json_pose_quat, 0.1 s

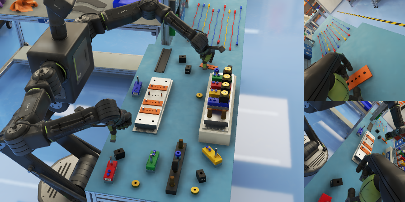R 348 -351 134, 1 1 -100, -4 100 1, 25, tips 16 19 107, 16 75 108, 6 43 74, -10 40 66, -21 39 60. L 613 331 7, 0 2 -100, -25 -97 -2, 26, tips 17 -19 106, 16 -76 108, 7 -43 74, -10 -40 66, -22 -39 60. Base. Camera 722 -1368 1122, -18 77 -62, 98 21 -3
{"right": {"position": [0.348, -0.351, 0.134], "rotation": [0.003, -0.018, 1.000, 0.004], "gripper": 0.025, "thumb": [0.016, 0.019, 0.107], "index": [0.016, 0.075, 0.108], "middle": [0.006, 0.043, 0.074], "ring": [-0.010, 0.040, 0.066], "little": [-0.021, 0.039, 0.060]}, "left": {"position": [0.613, 0.331, 0.007], "rotation": [0.010, -0.992, 0.126, 0.002], "gripper": 0.026, "thumb": [0.017, -0.019, 0.106], "index": [0.016, -0.076, 0.108], "middle": [0.007, -0.043, 0.074], "ring": [-0.010, -0.040, 0.066], "little": [-0.022, -0.039, 0.060]}, "base": [0.000, 0.000, 0.000]}

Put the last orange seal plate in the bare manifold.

{"right": {"gripper": 0.026, "thumb": [0.017, 0.018, 0.107], "middle": [0.006, 0.044, 0.074], "little": [-0.021, 0.039, 0.059]}, "left": {"position": [0.612, 0.334, 0.002], "rotation": [0.010, -0.992, 0.125, 0.002], "thumb": [0.016, -0.019, 0.106], "index": [0.016, -0.076, 0.107], "little": [-0.021, -0.039, 0.060]}}
